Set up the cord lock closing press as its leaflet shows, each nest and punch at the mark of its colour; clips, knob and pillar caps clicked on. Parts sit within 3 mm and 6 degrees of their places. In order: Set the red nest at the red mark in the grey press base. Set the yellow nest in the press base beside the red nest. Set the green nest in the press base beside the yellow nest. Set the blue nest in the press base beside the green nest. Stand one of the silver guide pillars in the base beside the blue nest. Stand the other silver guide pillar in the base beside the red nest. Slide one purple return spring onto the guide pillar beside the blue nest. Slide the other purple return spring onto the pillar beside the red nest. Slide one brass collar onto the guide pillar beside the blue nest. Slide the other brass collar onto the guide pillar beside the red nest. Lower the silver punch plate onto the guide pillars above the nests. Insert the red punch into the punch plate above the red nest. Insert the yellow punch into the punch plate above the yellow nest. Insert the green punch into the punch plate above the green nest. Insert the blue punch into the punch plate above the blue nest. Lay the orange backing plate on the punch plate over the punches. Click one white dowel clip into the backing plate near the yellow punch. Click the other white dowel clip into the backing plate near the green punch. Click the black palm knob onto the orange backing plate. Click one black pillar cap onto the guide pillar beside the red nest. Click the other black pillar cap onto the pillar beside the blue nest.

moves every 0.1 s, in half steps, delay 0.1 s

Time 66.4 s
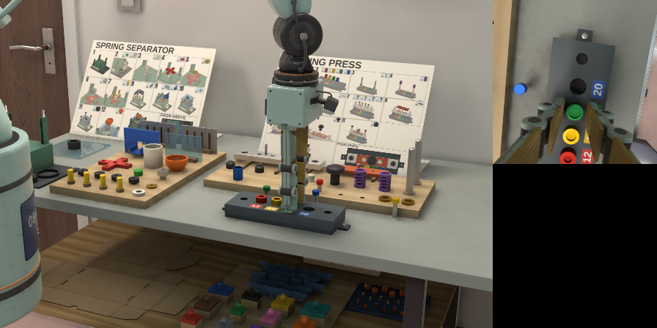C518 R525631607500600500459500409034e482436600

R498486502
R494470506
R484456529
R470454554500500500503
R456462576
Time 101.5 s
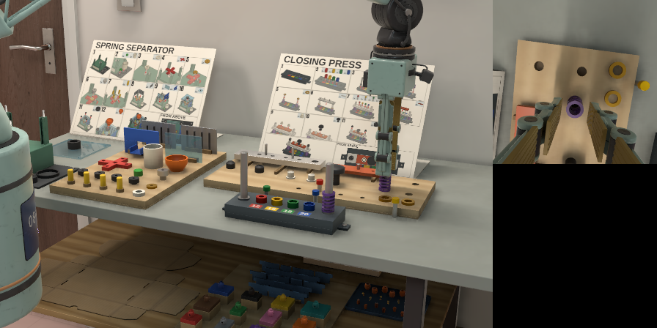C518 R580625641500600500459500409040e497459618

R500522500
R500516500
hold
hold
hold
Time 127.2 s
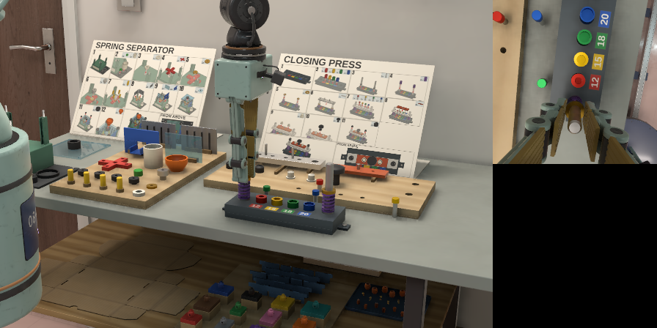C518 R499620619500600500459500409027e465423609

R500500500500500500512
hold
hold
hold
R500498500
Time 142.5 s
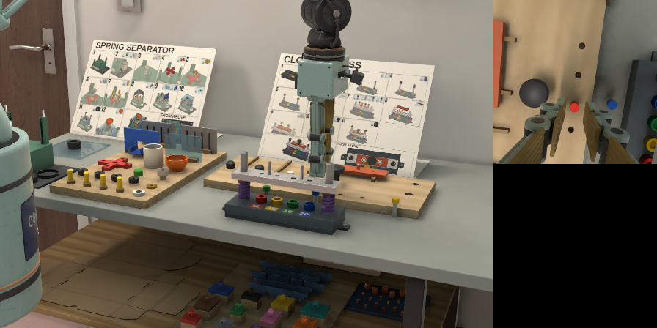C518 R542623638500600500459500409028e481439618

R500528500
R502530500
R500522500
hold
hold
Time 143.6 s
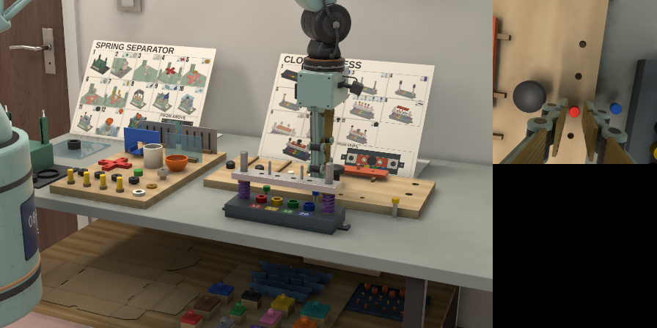C518 R542629638500600500459500409015e484443619

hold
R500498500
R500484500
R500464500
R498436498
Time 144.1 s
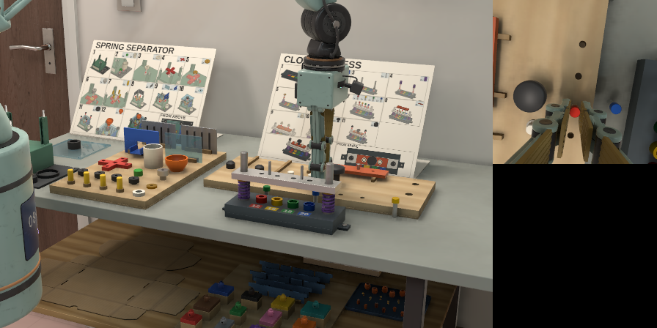C518 R542627638500600500459500409014e482441618

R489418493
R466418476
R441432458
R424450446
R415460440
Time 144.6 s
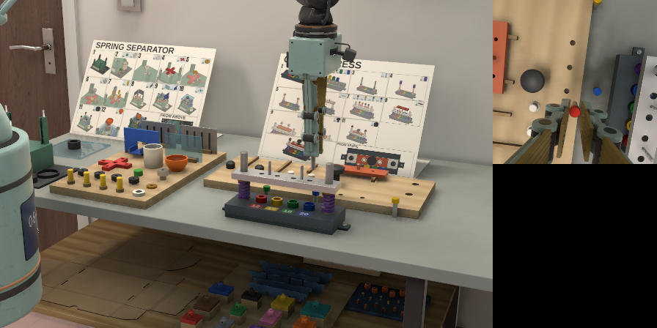C518 R534608632502600501459501409015e467424611

R415472440
R417480442
R428492447
R441500456
R462510473
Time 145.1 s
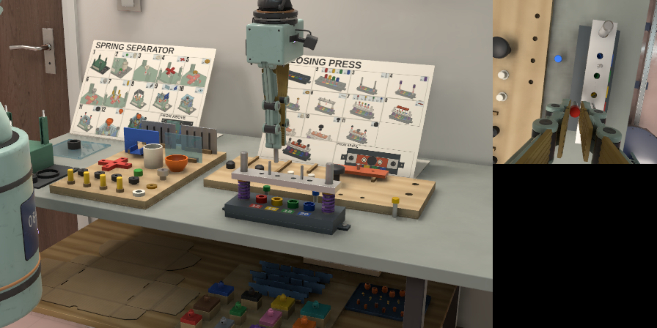C518 R513602617502600501459502409014e455414602

R477514484
R491512493
hold
hold
hold
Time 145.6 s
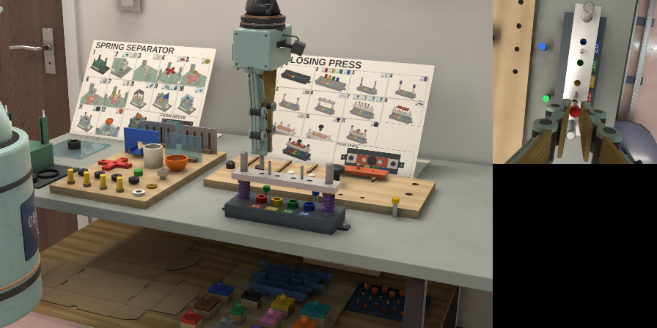C518 R509604614500600500459500409014e456414602

R500506500
R500514500
R500518500
R500516500
R500516500
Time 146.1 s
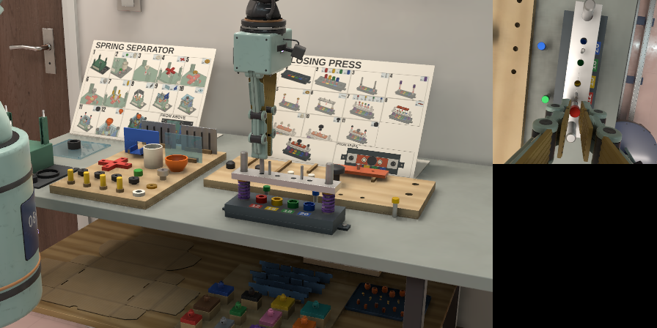C518 R509607614500600500459500409014e458416602

R500520500
R500526500
R500528500
R500526500
R500520500
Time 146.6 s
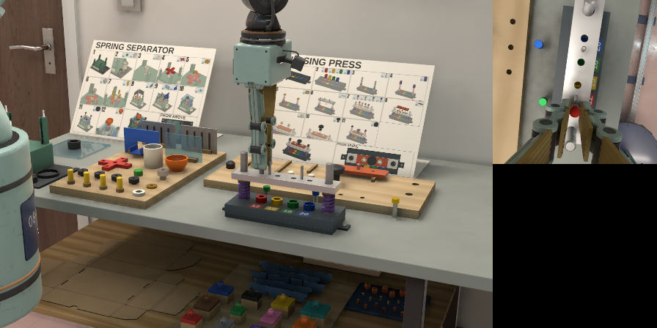C518 R509613615500600500459500409014e464420604

R500512500
hold
hold
R500502500500500500512
hold
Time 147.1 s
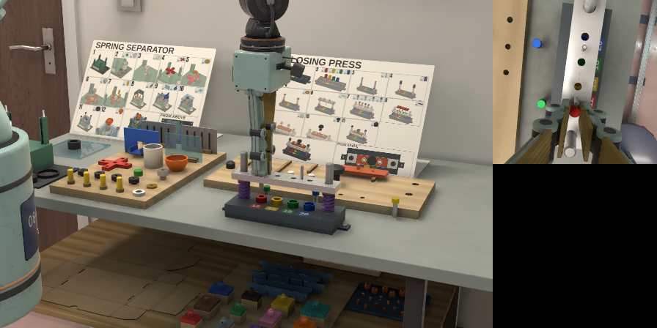C518 R509615614500600500459500409014e465421604

hold
hold
R500490500
R500474500
R514452499
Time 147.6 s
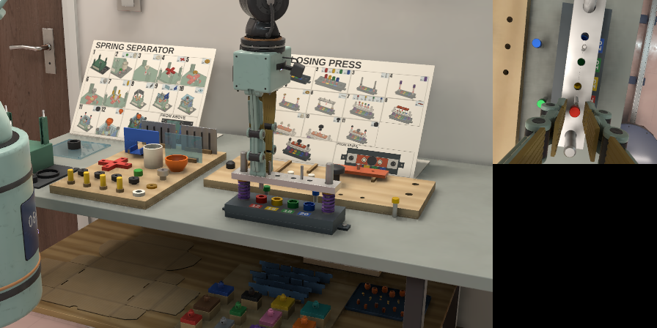C518 R509614614500600500459500409027e463420604

R536436497
R566442497
R592468497
R612496498
R616512495
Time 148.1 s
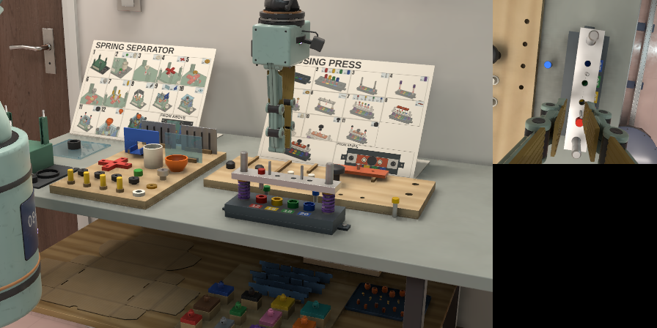C518 R524602614500600500459500409027e463419600

R614522495
R614530497
R612536498
R610542496
R606548494
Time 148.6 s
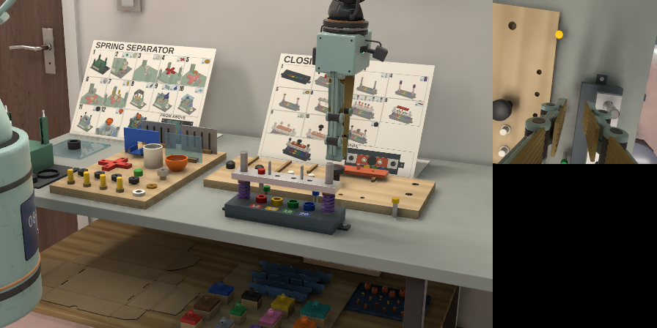C518 R554608613498600500459499409027e482436600

R604550496
R592552497
R574552498
R552546498
R530534500
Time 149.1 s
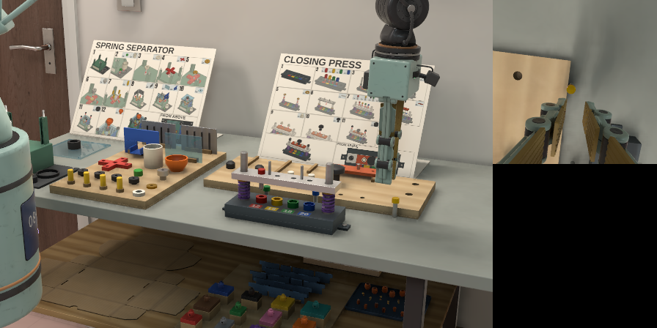C518 R577621612497600500459499409027e497453600

R514522499
hold
R500504500
hold
hold
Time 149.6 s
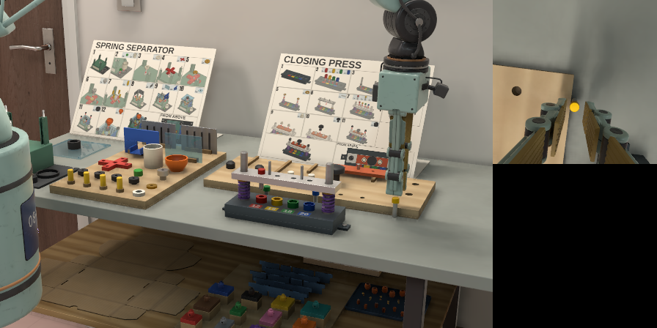C518 R580624612500600500459500409027e498455600

hold
R502514500
R504526500
R502530500
R500520500
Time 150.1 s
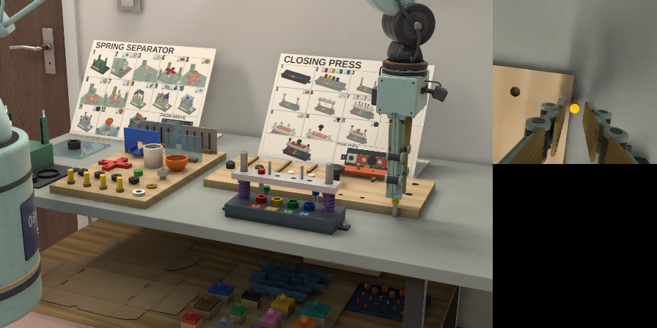C518 R580628612500600500459500409027e500458600

R500510500
R500504500
hold
R500500500500500500481
R500500500
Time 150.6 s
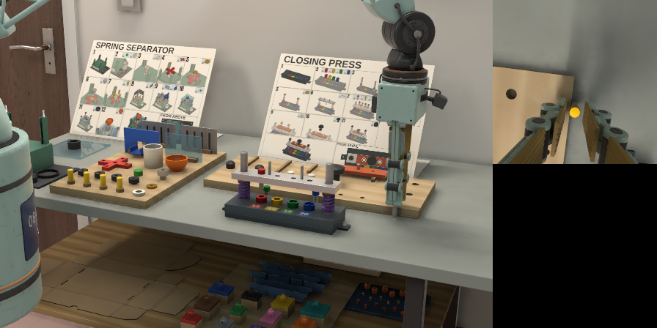C518 R580630612500600500459500409027e501459600

hold
hold
hold
hold
R500490500
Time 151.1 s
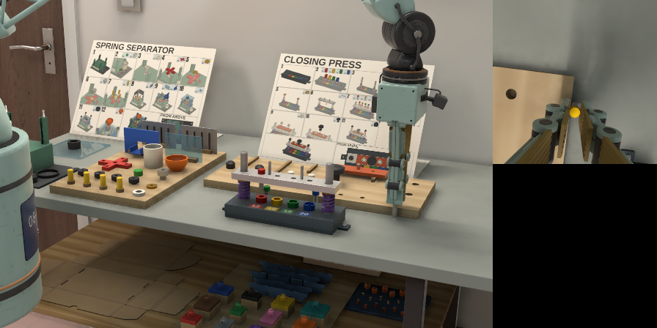C518 R580630612500600500459500409014e501459600

R498476500
R484460499
R462446499
R440438499
R422438500
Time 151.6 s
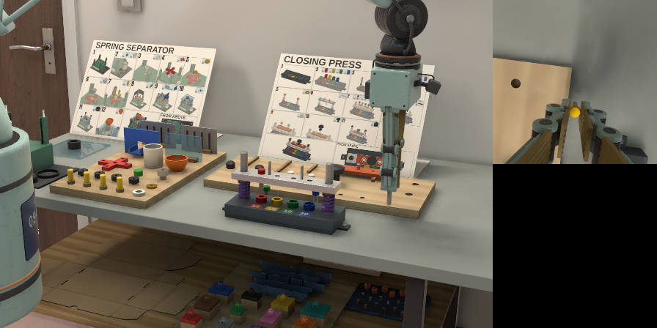C518 R573619611501600500459501409014e493447599

R414446501
R408452499
R406454499
R404458499
R404462499
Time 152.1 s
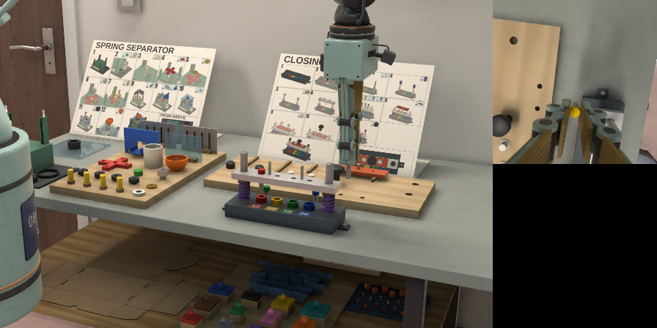C518 R549606611502600500459501409014e475429599

R402468497
R402474497
R404482497
R414494499
R430508499
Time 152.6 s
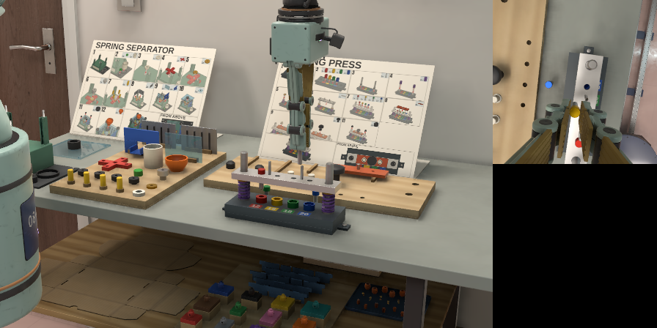C518 R524600611502600500459501409014e459416598

R452518500
R476522502
R492518501
R498510500
hold
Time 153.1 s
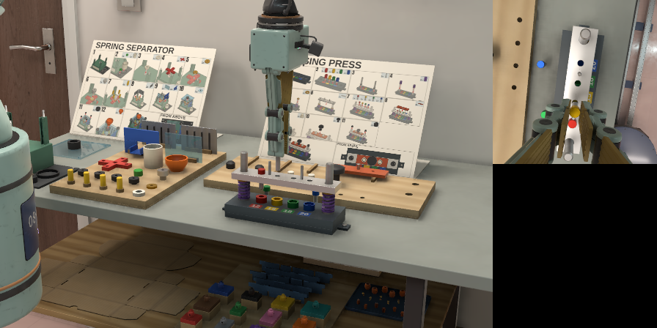C518 R517604611500600500459500409014e460417599

hold
R500506500
R500512500
R500516500
R500516500
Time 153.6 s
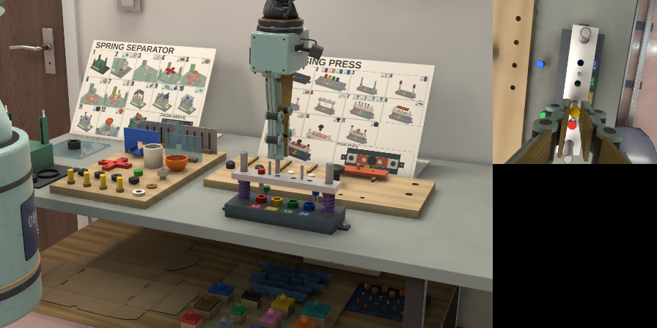C518 R517606611500600500459500409014e461418600

R500518500
R500520500
R500526500
R500528500
R500526500
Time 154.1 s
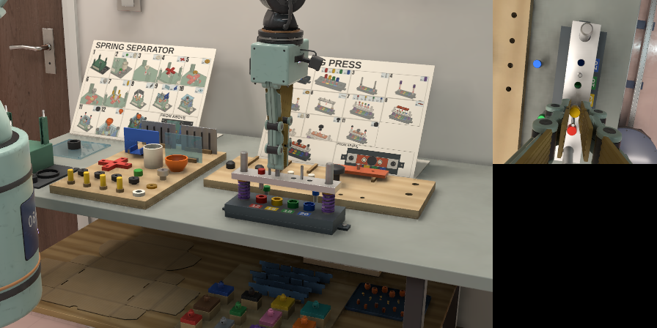C518 R517612611500600500459500409014e466422601

R500520500
R500512500
hold
hold
R500500500500500500511
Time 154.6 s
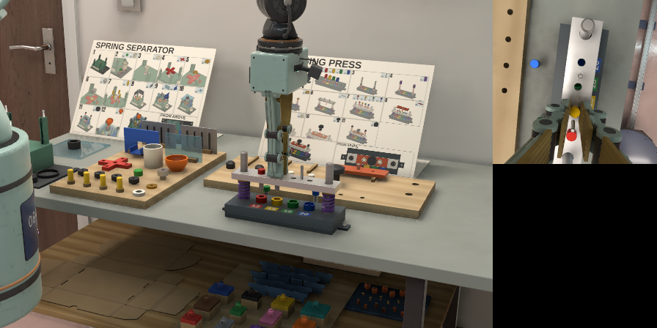C518 R517615611500600500459500409014e468423601

R500500500
hold
hold
hold
hold
R500490500
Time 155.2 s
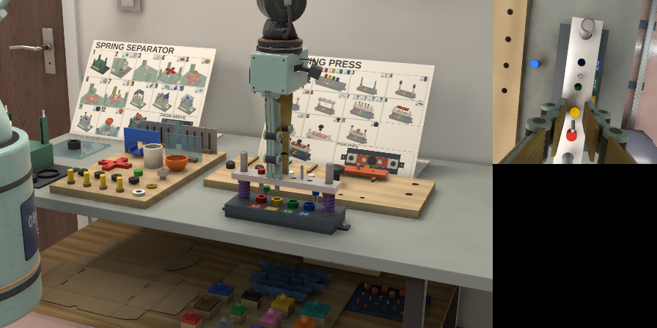C518 R517615611500600500459500409026e468423601

R500474500500498500500
R498454506500490500500
R497436516500478500500
R492436527500460500503
R491452535500436500500
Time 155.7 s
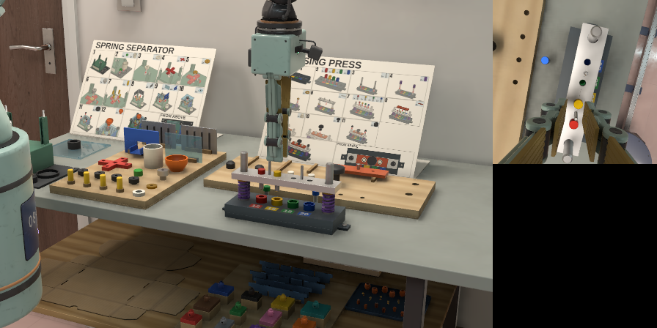C518 R516603614501600500475500403026e458416601

R491478539500420500500
R489496537500412502500
R489514535500412502500
R491530537500412502500
R491550535500420500500
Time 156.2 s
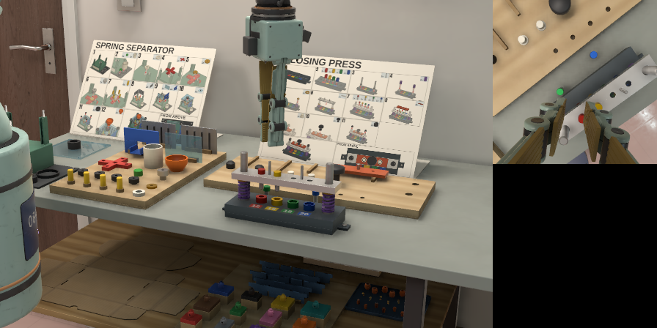C518 R513603624500600499550500414029e457416607

R490572533502436500500
R494584527502456500500
R497578516502476500500
R497558508
R498540502502498498500
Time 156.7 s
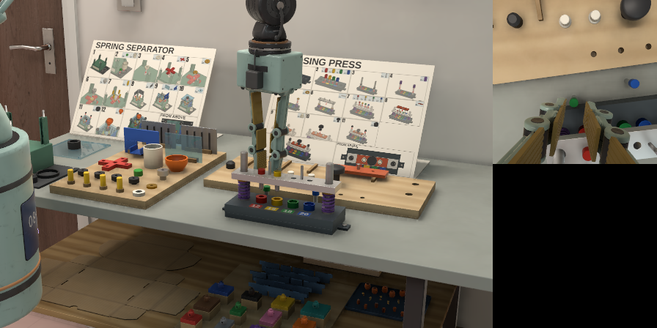C518 R512621629499600500578500437029e469428615

R500522500
R500508500
R500502500
R500500500
hold
R500506500
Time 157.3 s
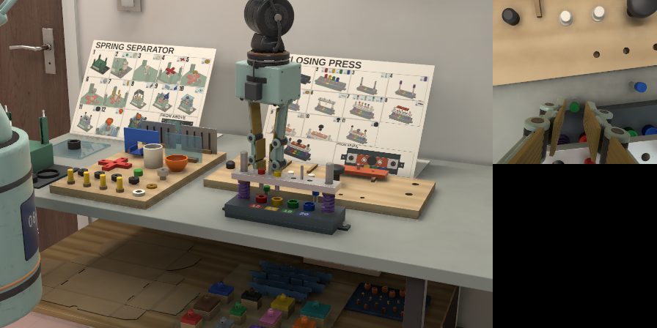C518 R512624630500600500578500438029e471430616

R500520502
R500528502
R500526500
R500516498500500500479
hold
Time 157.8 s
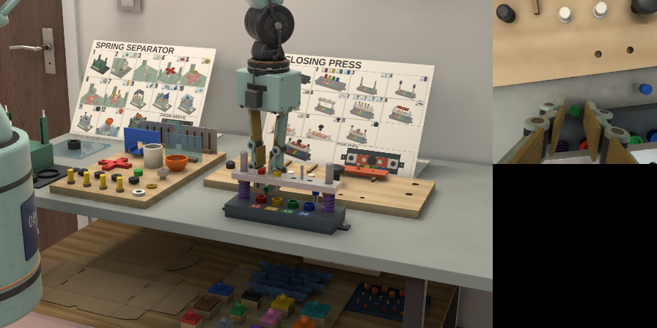C518 R512630630500600500578500437029e475434617

hold
hold
hold
hold
R500492500
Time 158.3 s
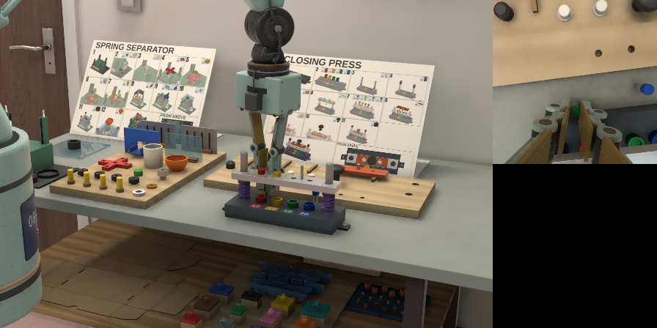C518 R512630630500600500578500437014e476434617

R500478500
R500454498500502500500
R504430494500506500500
R509414485500516502500
R514412475500532502500
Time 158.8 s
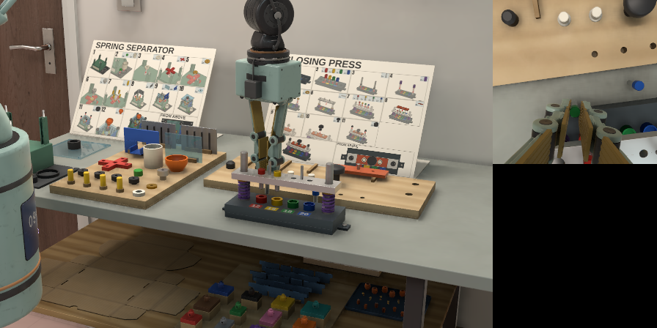C518 R512619629501600500576499435014e466424613

R522422466500550502500
R523436460500568502500
R525456460498578502500
R525470460498582500500
R525480460498580500500
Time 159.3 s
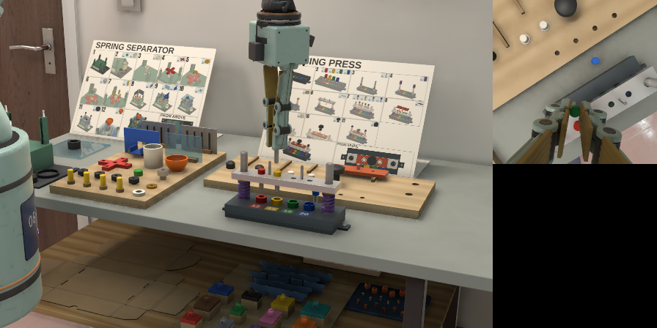C518 R518601619500600501530501404014e458416603

R523488458498580500500
R525498460498574500500
R525514460498562500500
R520524466498544498500
R511526481498522498500
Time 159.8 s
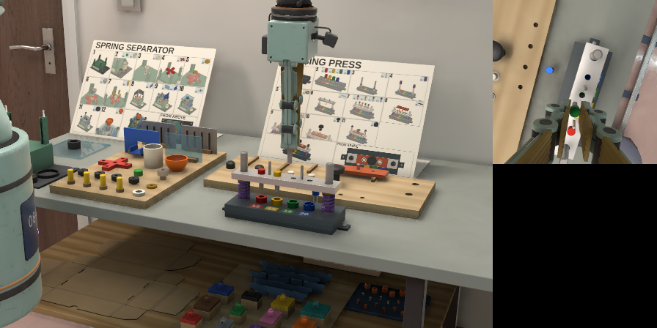C518 R524601609499600501465500406014e462418597

R504516494
hold
R500500500500500500500
hold
hold
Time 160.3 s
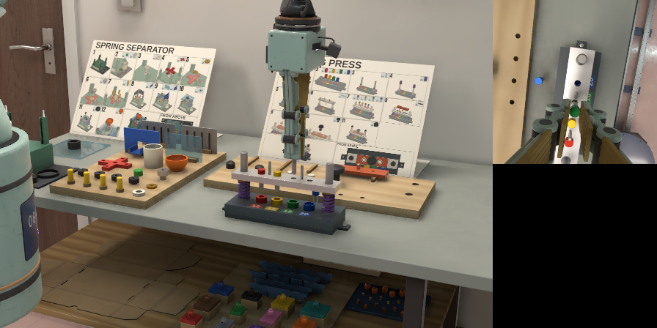C518 R525604607500600500460500408014e464419597

R498508500
R500514500
R500516502500500498500
R500516502
R500518500
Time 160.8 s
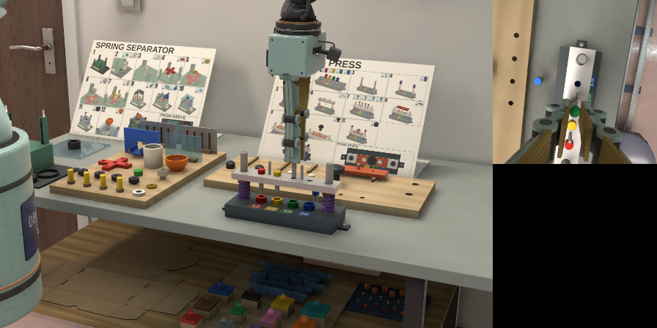C518 R525607607500600500460500408014e466421597

R500520498
R500524500
R500528500
R500528500
R500520500
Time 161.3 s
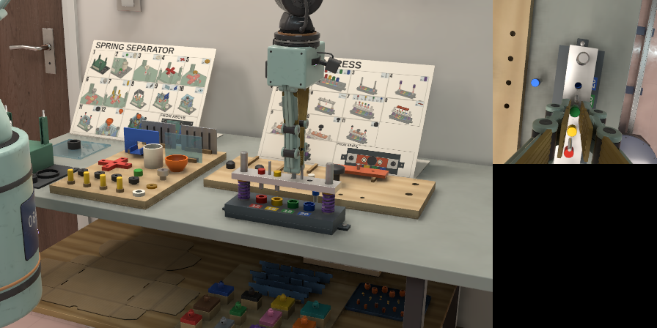C518 R525613607500600500460500408014e470425598

R500510500
hold
R500502500
hold
R500502500500500502511
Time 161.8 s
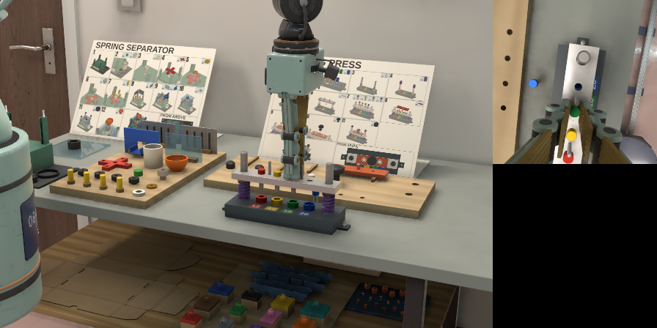C518 R525615607500600500460500409014e471425598

hold
hold
hold
R500498500
R500486500
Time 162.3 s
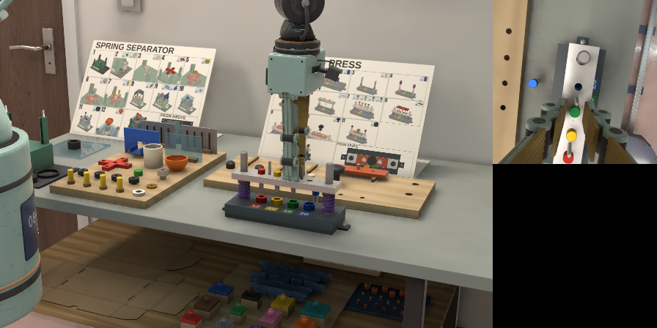C518 R525615607500600500460500409026e471426598

R500468500
R500448500
R502440504500500500503
R518450523
R535470543
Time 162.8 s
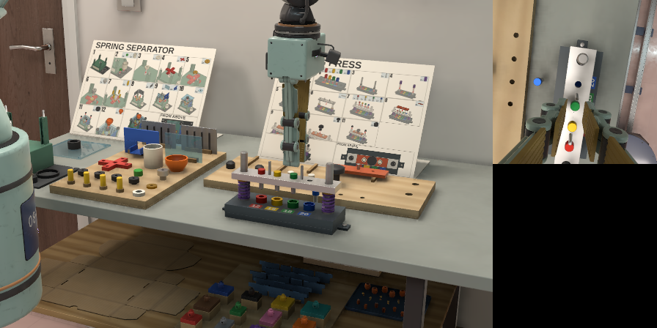C518 R526604608500600500460500409029e463419598

R551506558
R551538562
R544568551
R529582534
R515578517
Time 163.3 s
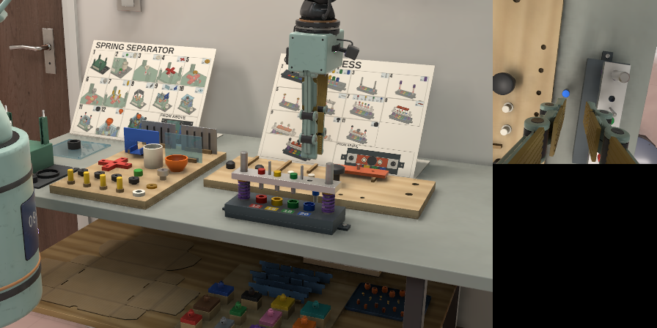C518 R537611621498600499460499409029e475430607

R507566510
R502546504
R500530502
R500514500
hold
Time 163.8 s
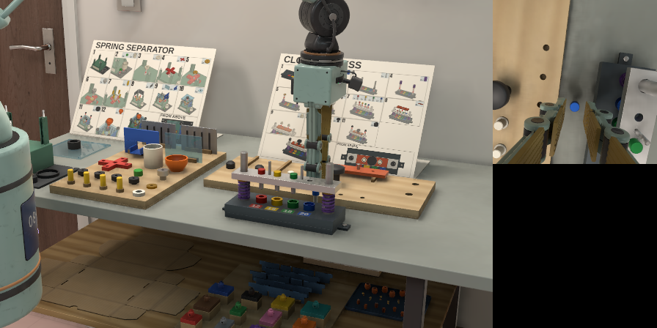C518 R539624623499600500460500408029e482437609

hold
hold
R500514500
R500526500
R500530500
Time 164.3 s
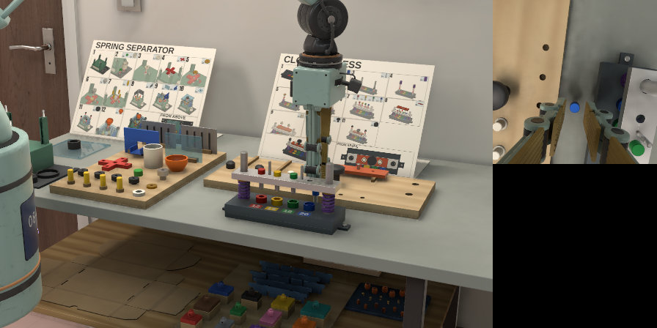C518 R538626623500600500460500408029e483439609

R500520500
R500510500
hold
hold
R500500500500500500479
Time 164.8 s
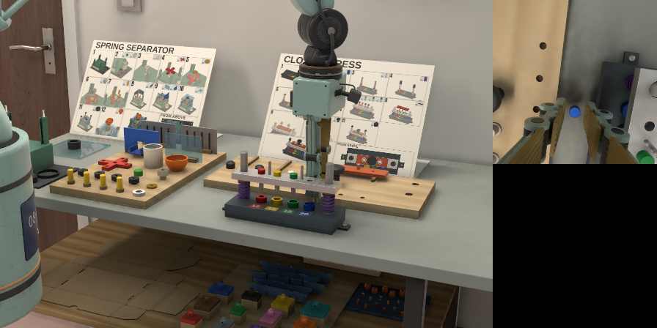C518 R539630623500600500460500409029e485441610

hold
hold
hold
hold
hold
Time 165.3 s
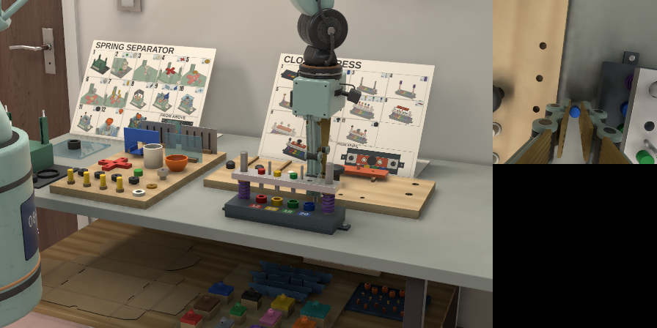C518 R539630623500600500460500409014e485441610

R500492500
R500476500
R498452498
R498430494
R495412484
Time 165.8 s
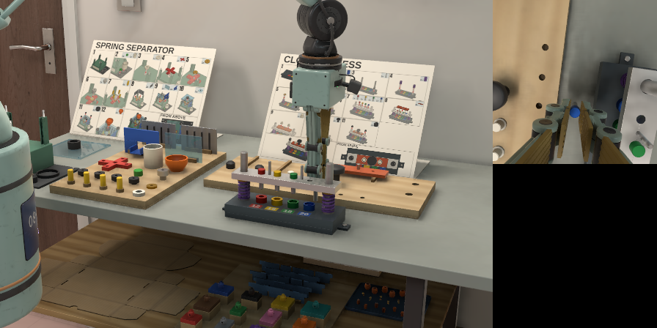C518 R538621623501600500460500408014e479435608

R492408469
R488416451
R485430437
R483454433
R483486437
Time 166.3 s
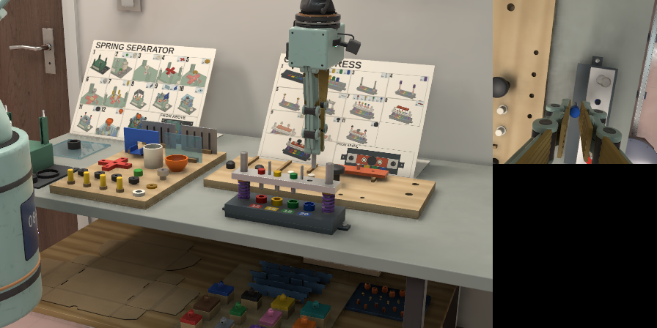C518 R535601610501600501460501409014e466421597

R489512455
R494522476
R499518492
hold
hold
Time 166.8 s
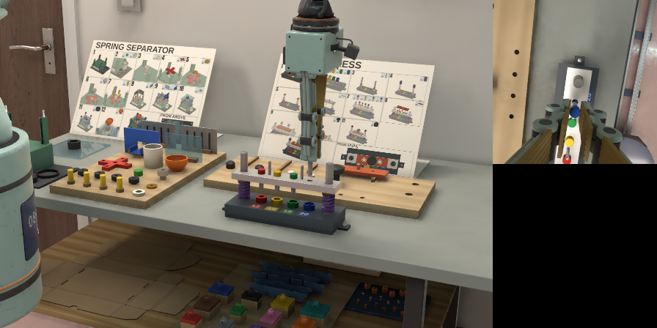C518 R533604604500600500460500408014e468422594

hold
hold
R500506500
R500512498
R500518498
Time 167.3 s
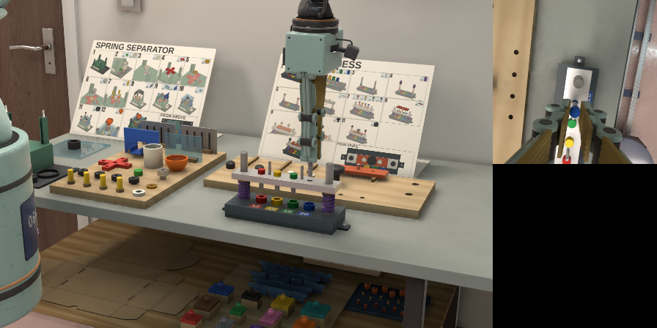C518 R533605603500600500460500408014e468423594

R500518500
R500518500
R500520500500500498500
R500524500
R500528500
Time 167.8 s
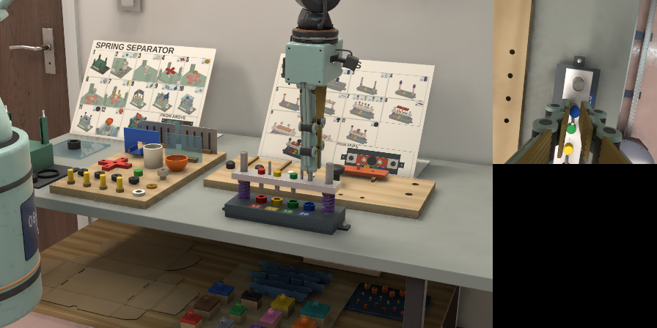C518 R533611603500600500460500409014e472425595

R500526500
R500522500
R498512500
hold
hold
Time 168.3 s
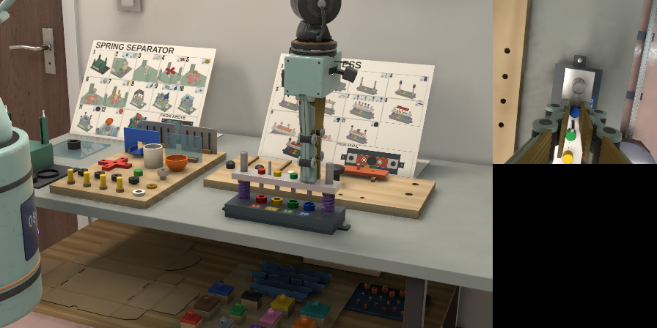C518 R533615603500600500460500409014e475428595

hold
R502500500500500500511
hold
R500500500
hold
hold
